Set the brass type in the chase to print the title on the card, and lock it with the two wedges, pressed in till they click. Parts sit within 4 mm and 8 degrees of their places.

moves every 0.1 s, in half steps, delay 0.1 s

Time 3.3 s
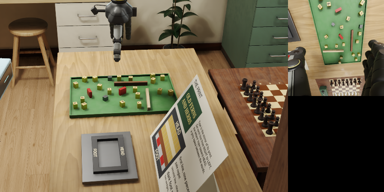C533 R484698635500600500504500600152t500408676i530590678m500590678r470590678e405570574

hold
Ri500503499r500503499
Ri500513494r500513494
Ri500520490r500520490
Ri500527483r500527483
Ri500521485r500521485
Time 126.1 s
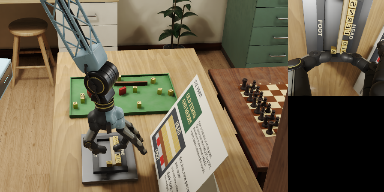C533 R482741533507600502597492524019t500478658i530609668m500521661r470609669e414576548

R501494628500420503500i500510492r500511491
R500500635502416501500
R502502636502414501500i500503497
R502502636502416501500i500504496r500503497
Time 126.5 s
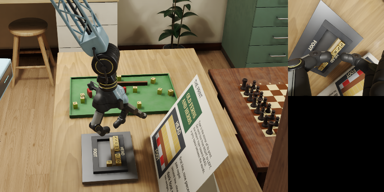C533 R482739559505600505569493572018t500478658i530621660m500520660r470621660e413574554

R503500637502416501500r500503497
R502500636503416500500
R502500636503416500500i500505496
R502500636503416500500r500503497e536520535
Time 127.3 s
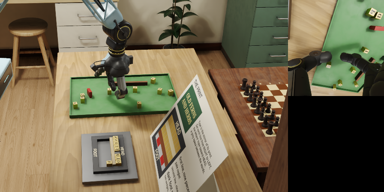C533 R482739618496600505451494587018t500478658i530625657m500520660r470618663e426582567

R502500636503418500500r500508493
R501504638501416498500r500503497
R502510636500418500500
R500516622500426500500
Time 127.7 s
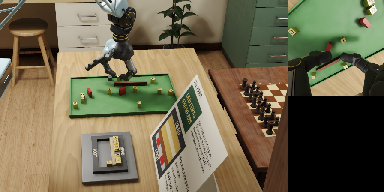C533 R483739647493600503409493541018t500478658i530625657m500520660r470625657e437592576

R501522602501438498500
R499518567503460500500
R499512536503480500500
R501504511501492498500
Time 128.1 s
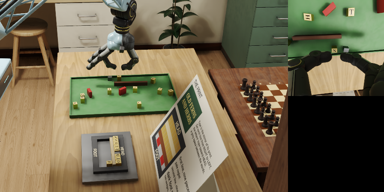C533 R483743669492600499400492497018t500478658i530625657m500520660r470625657e447604587

hold
hold
hold
hold
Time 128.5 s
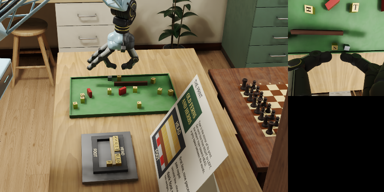C533 R483744671493600499400493493018t500478658i530625657m500520660r470625657e447605588

hold
R500510500
R500520500500502500500
R500530500
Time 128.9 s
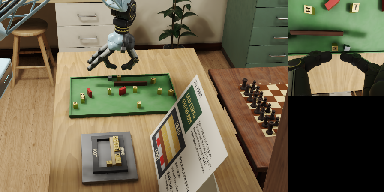C533 R483745670493600499400493494018t500478658i530625657m500520660r470625657e447605588

R497532500
R497530500
R500526500
R501518498
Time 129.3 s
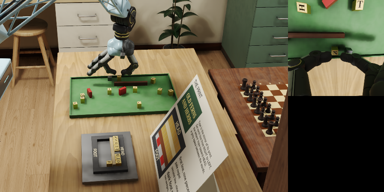C533 R482752671493600499400493494018t500478658i530625657m500520660r470625657e450608590

R500510500
hold
R500500500
R501500498500502500500
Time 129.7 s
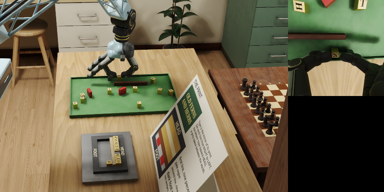C533 R482754671493600499400493494018t500478658i530625657m500520660r470625657e450610591

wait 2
Rt500502500m500499500
Rt500505500m500495500
hold
Rt500504500m500495500
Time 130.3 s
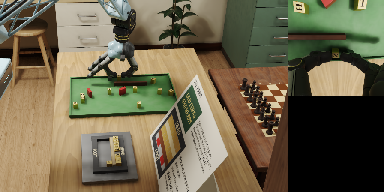C533 R483754670493600499400493495015t500480658i530625657m500519660r470625657e450610591

Rt500499500m500499500
Rt500501498i500498502m500497498r500498502
Rt500502498i500493506m500495497r500493506
R500498500i500493506m500496498r500493506
R500494500i500492506m500496498r500492506
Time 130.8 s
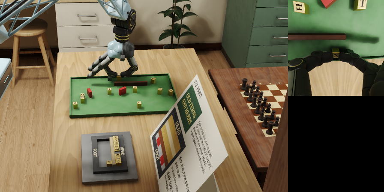C533 R483754670493600499400493495011t500482657i530623659m500516659r470623659e450610591

R500490500t500503499i500492506m500495498r500492506
R500484500i500492506m500494497r500492506
R500470500t500504498i500492505m500493497r500492505
R498456499t500505497i500492505r500492505
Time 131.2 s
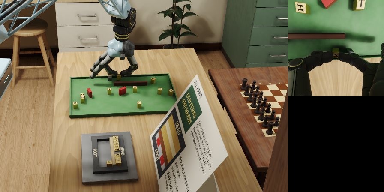C533 R483752670493600499400493495010t500482658i530613666m500515659r470613666e450609590

R498450490500504500500i500492505m500493497r500492505
R499452479500514500500i500492505r500492505
R499464448500534500500i500492504r500493504
R497478415500552500500
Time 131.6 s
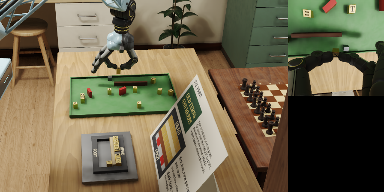C533 R482742668493600500400493500010t500482658i530603672m500515660r470603673e446603587

R498490387502570501500
R497496371502580501500i500496501r500498501
R497498365499584502500
R496498367499584502500
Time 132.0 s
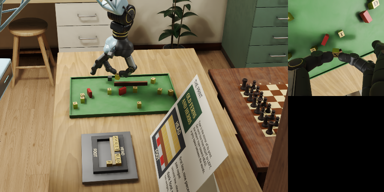C533 R482740647494600504412493546010t500482658i530597675m500515660r470599675e436591576

R494500368500584500500
R494500366500582500500
R494498366499582502500
R496498367499584502500
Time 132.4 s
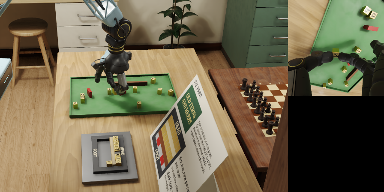C533 R481740618498600507456493589010t500482658i530594676m500515660r470598675e426582566

R496500367499584502500
R494500368499584502500
R494500368499582502500
R496498370498582499500
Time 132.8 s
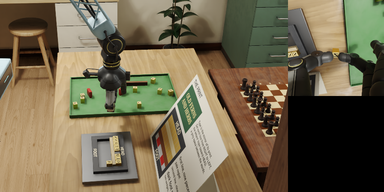C533 R480740590501600507517492598010t500482658i530594676m500515660r470598675e417576559

R494498368498584499500
R496498367499584502500
R494504368499582502500
R497508371497582500500e503502490
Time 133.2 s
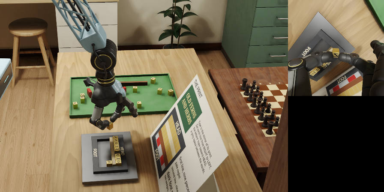C533 R479739561505600506572492569010t500482658i530594676m500515660r470598675e412574554

R496514385497574500500e512508492
R498520402497562500500e520512488
R498518433498540499500e519512492
R500512466498520499500e513508497
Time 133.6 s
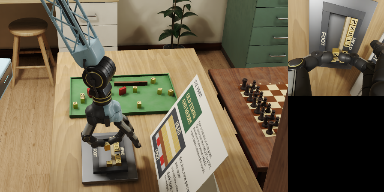C533 R479742536507600502597493521010t500482658i530594676m500515660r470598675e414575550

R499504492497508500500
hold
hold
R500500500500498500500
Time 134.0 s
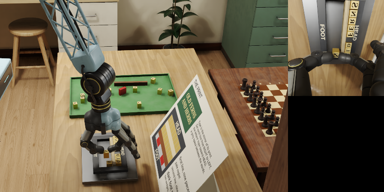C533 R479744532507600501599493511010t500482658i530594676m500515660r470598675e416576550

hold
hold
R504506501500498500500
R507514504500496500500
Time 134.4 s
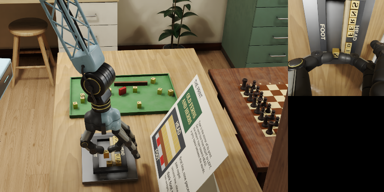C533 R479744532507600501599493512010t500482658i530594676m500515660r470598675e416576549

R507522501
R506526499
R504524498
R504518498
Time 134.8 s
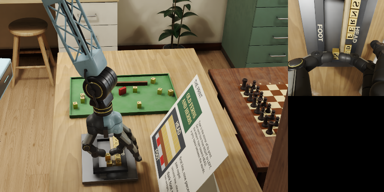C533 R480748532507600501599493514010t500482658i530594676m500515660r470598675e420579548

R503512497
R503510497
hold
hold
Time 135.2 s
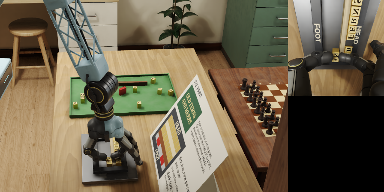C533 R481752531507600501599493513010t500482658i530594676m500515660r470598675e423581547

hold
Rt500504498m500494497r500499500
Rt500501499m500498499
Rt500499500m500501500r500501500
Rr500501500
Rt500499500m500502500
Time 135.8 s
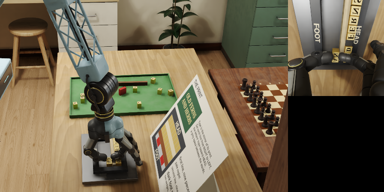C533 R481752531507600501599493513010t500481658i530594676m500515660r470597675e423581547

Rt500498500m500502500
Rt500497500i500504498m500503500r500503498
Rm500504500
hold
Rm500503501
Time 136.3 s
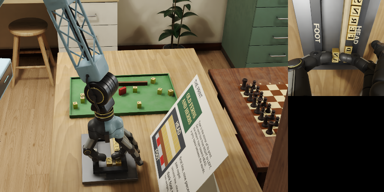C533 R481752531507600501599493513016t500479658i530597675m500518659r470600674e423581547

R500498500
R500490500
R499478502
R497458510500504500500i500511495m500499500r500511494
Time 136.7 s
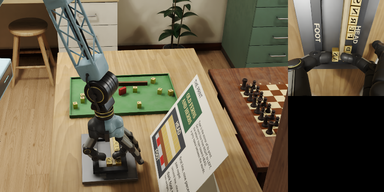C533 R481750531507600501599493513019t500478658i530598674m500521660r470601674e422581547

R492446522500510500500i500514492r500516490
R482452553500522500500i500519488r500516489e452466536
R472468581500534500500i500516489r500511491e455470538
R468484595500538500500i500512491r500509493e466478542
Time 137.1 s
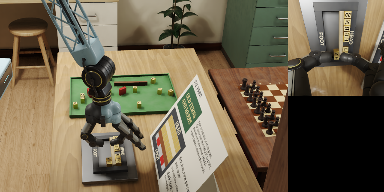C533 R478740539507600500600493502018t500478658i530615664m500520660r470617664e414574553

R467494597501538498500i500506495r500506495e474484541
R468500595501540498500i500503497e480488540
R468500593500540500500e484490539
R468500593500538500500r500501499e485492540
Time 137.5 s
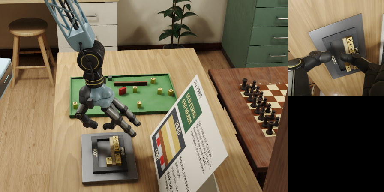C533 R471739560508600498596492472018t500478658i530624658m500520660r470624658e407570562

R469500591500536500500e487494538
R469500591500536500500i500501500e488496537
R469500591500538500500e489498535
R469500591501538498500e490498534
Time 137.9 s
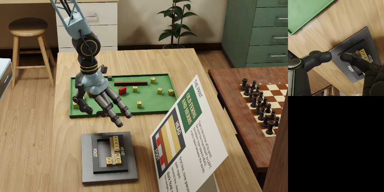C533 R465739579508600495585491447018t500478658i530625656m500520660r470624657e404569571

R470500590501538498500e495500532
R469500588502536501500e497502529
R470502587502536501500e499504533
R472502588500538500500e497506544
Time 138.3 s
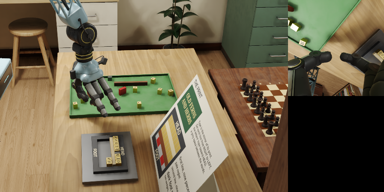C533 R458739599506600493567490426018t500478658i530625657m500520660r470625657e402569578

R469504591500538500500
R469508591500536500500
R469514591500538500500
R468520593500538500500
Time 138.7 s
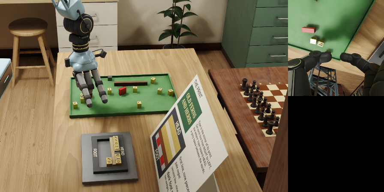C533 R451740618504599490543489411018t500478658i530625657m500520660r470625657e401570590

R476520573500530500500
R486514543500516500500
R496506515503506500500
hold
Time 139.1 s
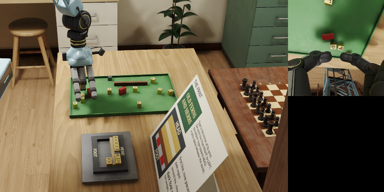C533 R447744631503599489526489404018t500478658i530625657m500520660r470625657e401574602

R500500500500500500500
hold
hold
R501508498
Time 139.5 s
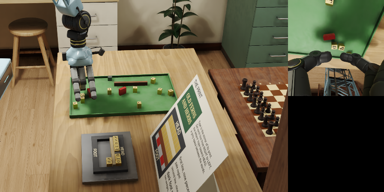C533 R447744632503599489526489404018t500478658i530625657m500520660r470625657e402574602

R501520498
R503530500500498500500
R503534500
R503532500
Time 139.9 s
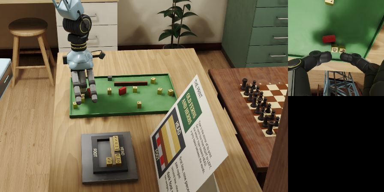C533 R447749631503599489527489404018t500478658i530625657m500520660r470625657e404576604

R502526501
R500516500
R498508499
R498504499
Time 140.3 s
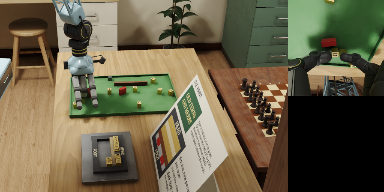C533 R447754631503599489526489404018t500478658i530625657m500519660r470625657e408579608

hold
hold
Rm500501502
hold
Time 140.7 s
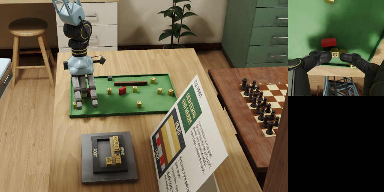C533 R447754631503599489526489404017t500478658i530625657m500519659r470625657e408580608

R500504500m500502502
hold
Rm500502503
Rm500503503
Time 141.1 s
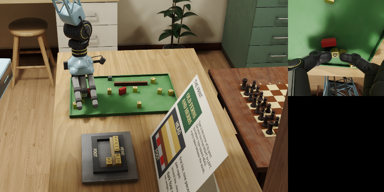C533 R447754631503599489526489404017t500478658i530625657m500518659r470625657e408580608

hold
Rm500503503
Rt500502500m500501502
Rt500505500m500497501
Rm500496501
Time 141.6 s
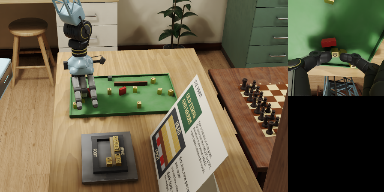C533 R447754631503599489526489404017t500478658i530625657m500518659r470625657e408580608

Rt500504500
Rt500504500m500497501
Rt500500499i500499501m500499500r500499501
Rt500502498i500497503m500497499r500494505
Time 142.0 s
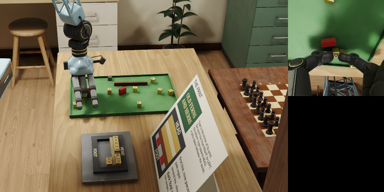C533 R447754631503599489526489404008t500483658i530625657m500515659r470625657e408580608

Rt500503497i500492507m500496498r500493506
Rt500503498i500491507r500492506
R498500499t500504498i500491507m500496499r500492506
R498496499t500503499i500492506r500492506
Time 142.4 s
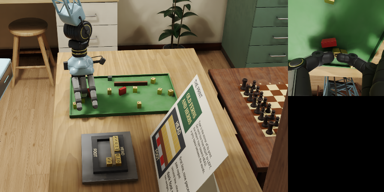C533 R447754631503599489526489404003t500484656i530618663m500511656r470618663e408580609

R500490500t500503499i500492505m500497500r500492505
R500484500t500503500i500492505r500492505
R500472500t500503500i500493504m500498500r500492505
R500476500t500498502i500499500m500504503r500499500
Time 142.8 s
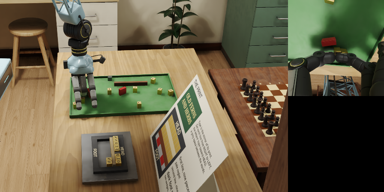C533 R447752631503599490527489404000t500487656i530607670m500508657r470608669e407579607

Rt500501502i500519486m500500503r500519486
Rt500503502m500498503
R500500500t500499501m500502501
R498492499t500494500m500507500
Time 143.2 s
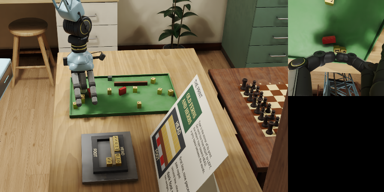C533 R447749632503599489527489404000t500488658i530620661m500509660r470620661e405577605

R500482500t500491500m500509500
R500476500500496500500t500493500m500507500
R500476497500488500500
R500484497500468500500
